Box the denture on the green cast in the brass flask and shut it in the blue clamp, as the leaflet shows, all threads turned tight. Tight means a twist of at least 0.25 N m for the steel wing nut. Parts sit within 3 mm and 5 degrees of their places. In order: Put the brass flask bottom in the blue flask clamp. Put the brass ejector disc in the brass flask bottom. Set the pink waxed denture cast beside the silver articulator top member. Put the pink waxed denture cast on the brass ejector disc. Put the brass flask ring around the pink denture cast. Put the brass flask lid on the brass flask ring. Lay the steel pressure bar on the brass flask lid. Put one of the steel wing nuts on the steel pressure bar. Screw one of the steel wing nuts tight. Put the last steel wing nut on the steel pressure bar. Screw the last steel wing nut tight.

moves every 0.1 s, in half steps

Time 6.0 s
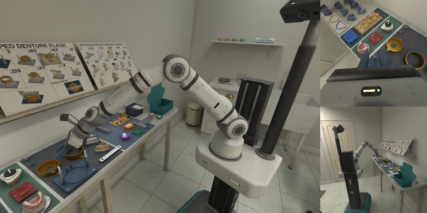C523 R395616382431569476467500595028e515524407

R424570538500500500500
R427572536500500498500
R433574535
R441572531
R454560523502500502500
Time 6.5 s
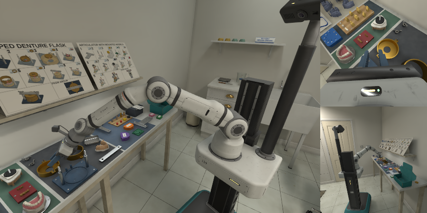C523 R377636393432570476468501595028e499548411

R467544516
R483522506
hold
hold
hold
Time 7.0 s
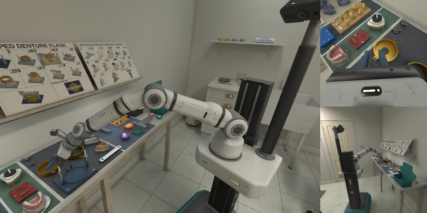C523 R374640394432569477468500595028e496556412

hold
hold
R485514496
R469530491
R465540490
R471536491498500502500
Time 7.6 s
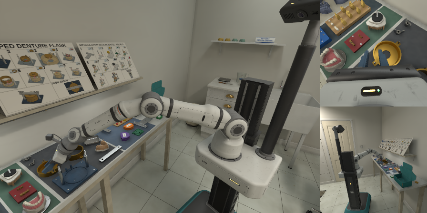C523 R368646392432570477467500595028e493565411

R483530494
R490528497
R496524498
R500522500
hold
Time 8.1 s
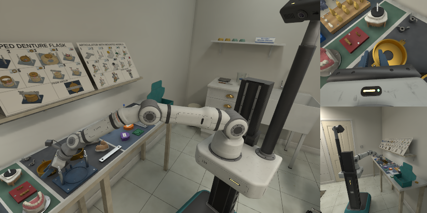C523 R366653392431569476467500595028e491575411

R500504500
hold
R500500500500500500472
hold
hold
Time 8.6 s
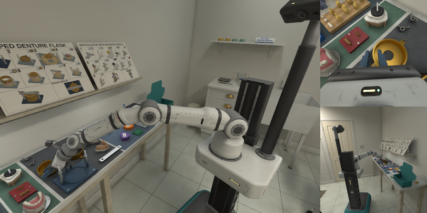C523 R366653392431569476467500595019e491575411

hold
hold
hold
hold
hold
R502480502
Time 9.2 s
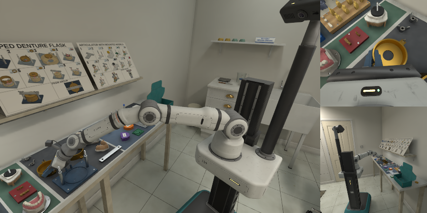C523 R366653392432569476467500595006e491575411

R503462508502498500500
R508446521502496500500
R520442534502494500500
R531434543500490500500
R545424543500486500500
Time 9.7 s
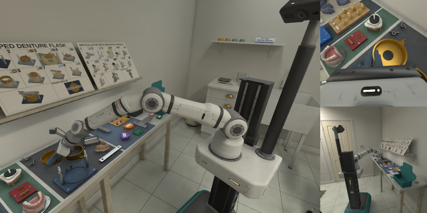C523 R372639399434570472462501592006e494561415

R561420524500486502500
R570424498500488504500
R577438470
R581452451500496502500
R586464440
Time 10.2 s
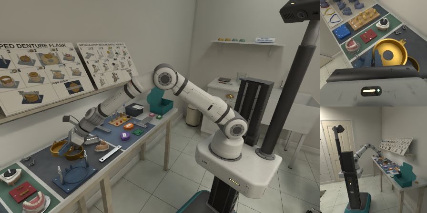C523 R391623394435568467455500589006e506535416

R588472438502498500500
R588482440
R588494442502500500500
R579522451502502498500
R564550461
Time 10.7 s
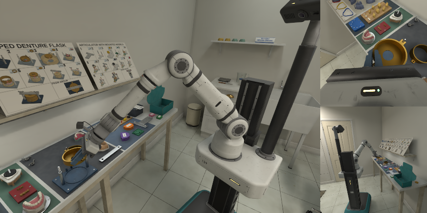C523 R414624379435569468456500590006e518520408

R538574478500502498500
R513584493500504498500
R496572502502504500500
R491552507502504502500
R494524505
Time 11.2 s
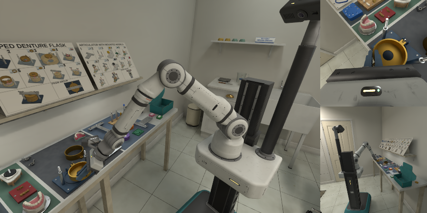C523 R415643378435570470459501591006e511529405

hold
hold
R500496502502500502500
R500496502
R492500505
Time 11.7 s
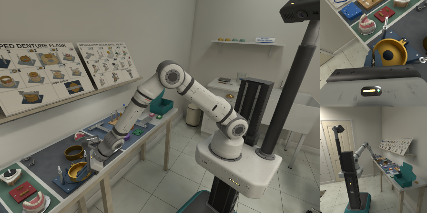C523 R415643378435570470459500591006e511530405

R475506515
R464514522
R462516522
R472514517
R483514510
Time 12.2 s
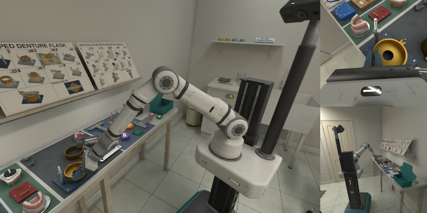C523 R407647383435570470459500591006e506536407

R492514505
R498516502
R500512502
hold
hold
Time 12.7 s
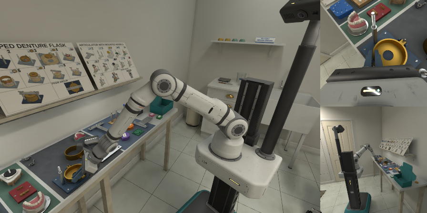C523 R406651383434570471459500591006e504539407

hold
R500500500500500500511
hold
hold
hold
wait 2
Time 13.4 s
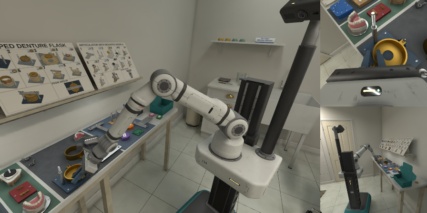C523 R406651383434569471459500591017e504539407

R500480500
R500460500
R502450500
R504450504500500500540
R507450509500498500540
